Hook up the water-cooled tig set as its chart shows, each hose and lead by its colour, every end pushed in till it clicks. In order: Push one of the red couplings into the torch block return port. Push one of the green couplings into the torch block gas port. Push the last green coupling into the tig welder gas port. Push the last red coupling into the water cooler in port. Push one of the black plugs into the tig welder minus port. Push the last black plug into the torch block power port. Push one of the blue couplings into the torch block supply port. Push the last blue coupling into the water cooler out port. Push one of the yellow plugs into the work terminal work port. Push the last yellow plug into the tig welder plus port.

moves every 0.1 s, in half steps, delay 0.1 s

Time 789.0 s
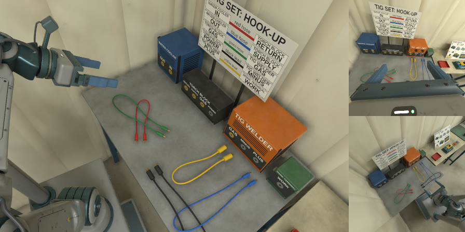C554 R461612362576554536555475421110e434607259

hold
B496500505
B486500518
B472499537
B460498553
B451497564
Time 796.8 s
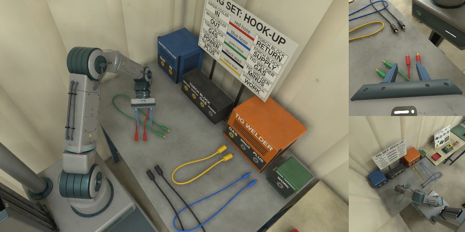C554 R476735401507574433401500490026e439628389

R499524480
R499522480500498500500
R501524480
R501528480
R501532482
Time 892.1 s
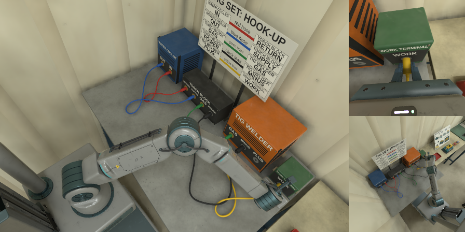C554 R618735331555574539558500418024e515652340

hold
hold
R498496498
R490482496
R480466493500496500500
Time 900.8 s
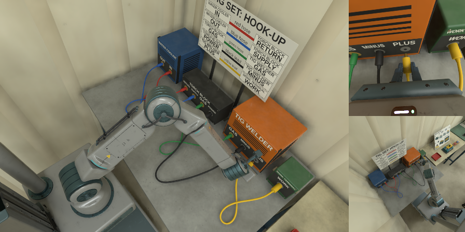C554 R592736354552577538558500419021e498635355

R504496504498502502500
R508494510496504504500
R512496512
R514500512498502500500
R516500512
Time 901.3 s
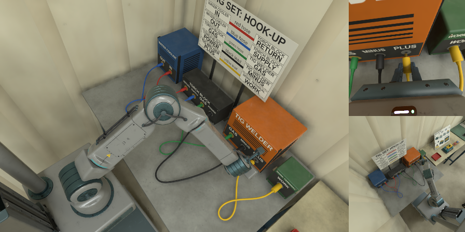C554 R595735357551578535557500418021e498636357

R518500513
R520500515
R523500517
R518500515
R514500512
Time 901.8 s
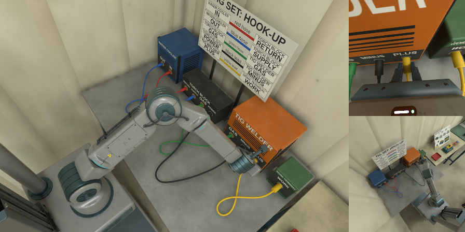C554 R597735358551579534557500418021e499638358

R504500504
R500500500
R498500500
hold
hold
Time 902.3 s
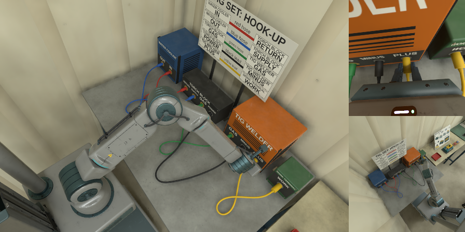C554 R597735358551578535557499418021e499638358

R500500500500500500525
hold
hold
hold
R496490496
R488476490502500502500
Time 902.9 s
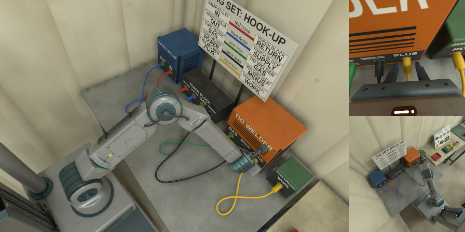C554 R597735359551578535557499418046e498637357

R477456483
R465436475
R451422469
R441416460
R441422460
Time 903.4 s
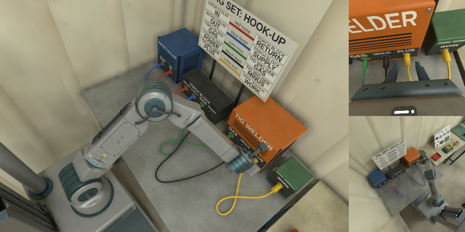C554 R587717351551578535556500417046e487623352

R447432464
R459446471
R473464481
R486482490
R496494496
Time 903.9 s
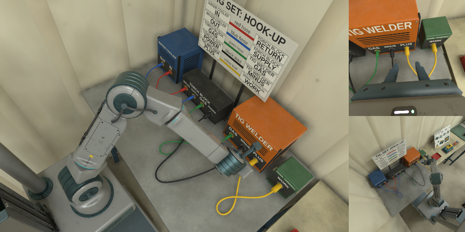C554 R577705344551578536556501417046e476614346

hold
R500500500
hold
hold
hold
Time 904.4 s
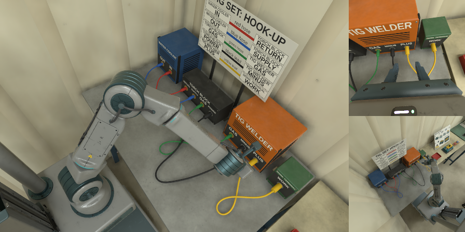C554 R577705344551579535556501417046e475614346

hold
hold
hold
hold
hold
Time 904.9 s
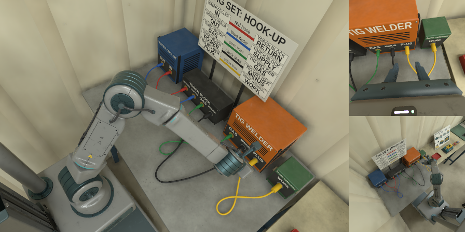C554 R577705344551579535556501417046e475614346

hold
hold
hold
hold
hold
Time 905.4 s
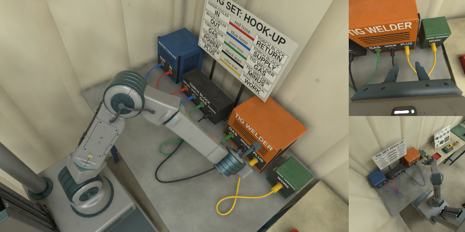C554 R577705344551579535556501417046e475614346

done
